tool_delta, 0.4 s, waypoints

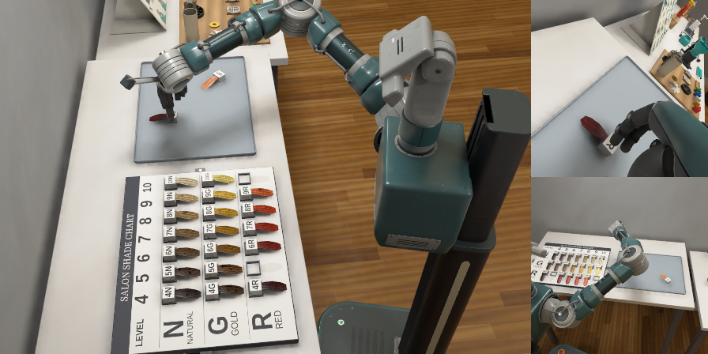R -248 990 1168, 0 100 0, -26 0 96, 35, tips 15 21 125, 24 71 125, 6 72 125, -10 40 66, -21 39 60. Base. Camera 1070, 0 73 69, 100 0 0

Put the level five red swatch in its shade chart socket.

R492548514499500533500t500500500i500500501m500500500r500500500l500500499 B500500500
